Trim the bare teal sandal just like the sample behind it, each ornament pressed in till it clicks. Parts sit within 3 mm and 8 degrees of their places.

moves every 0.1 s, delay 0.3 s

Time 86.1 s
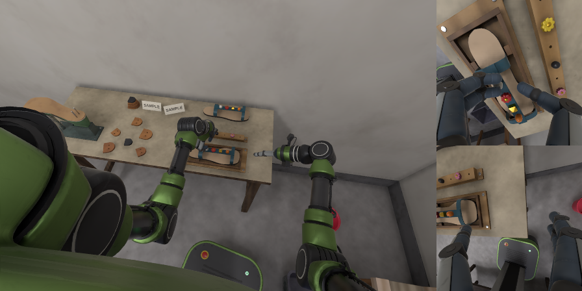C559 R556700354479592532595526486126t500425646i512574647m488574647e561650250 L484711379502600503563497578022t500521629i512481630m488482629e454652279

L500511499m500497505
hold
Lm500497507
Lm500497508
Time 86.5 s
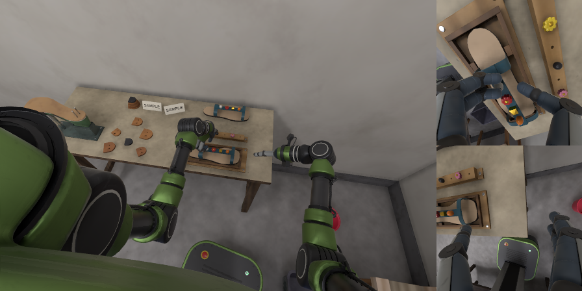C559 R556700355479592532595526486126t500425646i512574647m488574647e561650251 L484712380502600503563497578022t500521629i512481630m488482625e454652280

Lm500496509
Lm500496510
L500506499m500495510
L500499499502500500500m500494511
L498491499505500499500t500509500i500491500m500482510
L495481499511500497500t500511500i500489500m500478508
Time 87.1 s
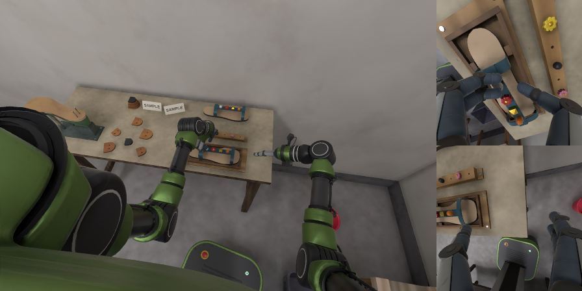C559 R556700355479592532595526486126t500425646i512574647m488574647e561650252 L484711380502600502563497578022t500521629i512481630m488482627e454652281

L486474499516500495500m500477505
L476469499520500494500m500487501
L466470501522500494500m500503495
L458477503522500494500m500509494
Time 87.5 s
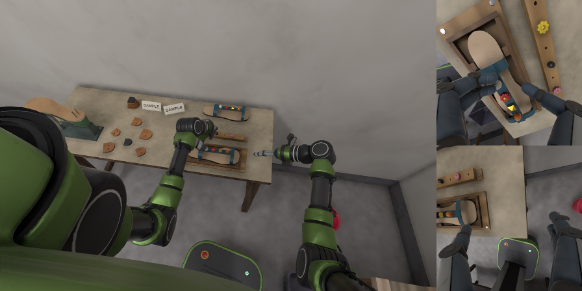C559 R556700354479592532595527486126t500425646i512574647m488574647e561650250 L483707379505599511563489577045t500530629i512472630m488464636e452653274

L455484505523500494500
L455489506523500493500
L458491506523500493500
L463492505522499494500
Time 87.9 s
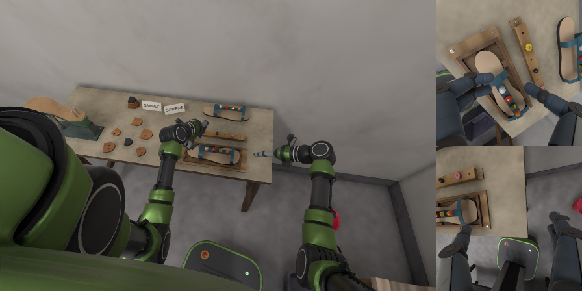C559 R556700354479592532595526486126t500425646i512574647m488574647e561650251 L471698381512593534562466571045t500531629i512470630m488468631e450654263

L470493503521499494500
L477495501520499495500
L484496501516499496500
hold
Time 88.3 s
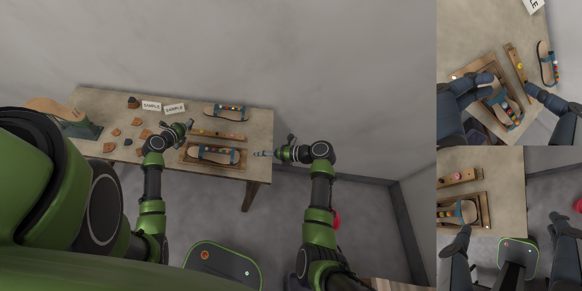C559 R556700354479592532595526486126t500425646i512574647m488574647e561650250 L459695383518581556558445560045t500532629i512470630m488469630e451654256

L497499500505500499500
hold
hold
hold
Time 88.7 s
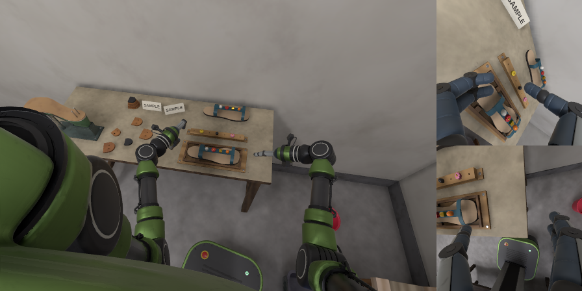C559 R556700354479592532595526486126t500425646i512574647m488574647e561650250 L455694384521572567556435552045t500532629i512470630m488469630e452653254

hold
hold
hold
hold
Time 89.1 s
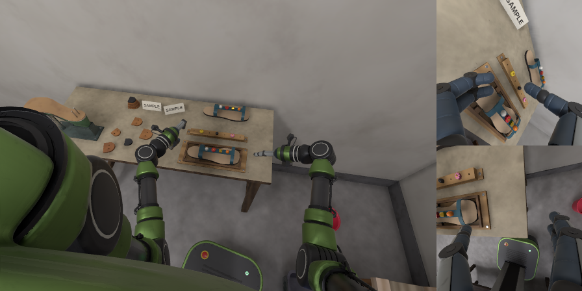C559 R556700354479592532595526486126t500425646i512574647m488574647e561650250 L455695384521571567556435552045t500532629i512470630m488469630e452653254

hold
hold
hold
hold
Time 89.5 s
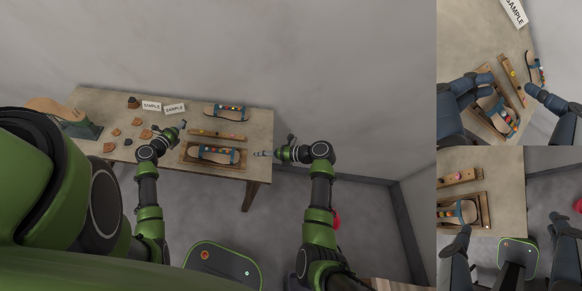C559 R556700354479592532595526486126t500425646i512574647m488574647e561650250 L455695384521571567556435552045t500532629i512470630m488469630e452653254

hold
hold
hold
hold
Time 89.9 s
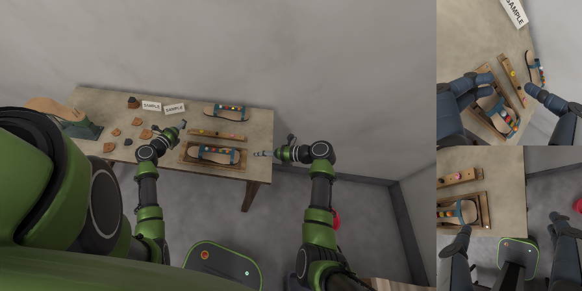C559 R556700354479592532595526486126t500425646i512574647m488574647e561650250 L455695384521571567556435552045t500532629i512470630m488469630e452653254

done
